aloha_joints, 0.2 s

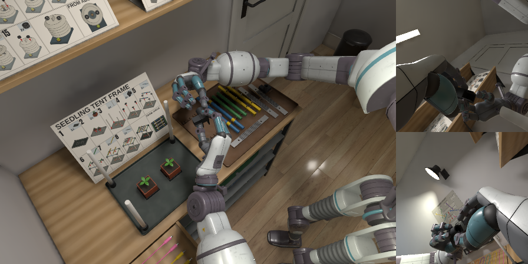R joints 31 50 -16 98 -22 64 157, 574 -236 383, -42 91 1, 79 36 50, 32, tips 21 32 153, 33 84 154, 10 84 154. L joints 63 36 -71 112 20 32 -2, 548 -169 380, 43 -90 2, 56 26 -79, 21, tips 22 -36 153, 35 -77 155, 8 -79 154. Torso joints 534. Base. Camera 532 303 1003, 4 -57 -82, -100 -6 -1
[1.091, 0.634, -1.236, 1.952, 0.350, 0.553, -0.036, 0.18, 0.022, -0.036, 0.153, 0.035, -0.077, 0.155, 0.008, -0.079, 0.154, 0.548, 0.874, -0.280, 1.710, -0.380, 1.109, 2.738, 0.27, 0.021, 0.032, 0.153, 0.033, 0.084, 0.154, 0.010, 0.084, 0.154, 0.534, 0.000, 0.000, 0.000]

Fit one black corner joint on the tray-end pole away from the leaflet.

[1.183, 0.665, -1.284, 1.946, 0.331, 0.561, 0.042, 0.05, 0.025, -0.061, 0.144, 0.032, -0.063, 0.150, 0.008, -0.066, 0.148, 0.576, 0.896, -0.280, 1.639, -0.369, 1.164, 2.737, 0.30, 0.021, 0.029, 0.153, 0.034, 0.086, 0.154, 0.010, 0.086, 0.154, 0.534, 0.000, 0.000, 0.000]
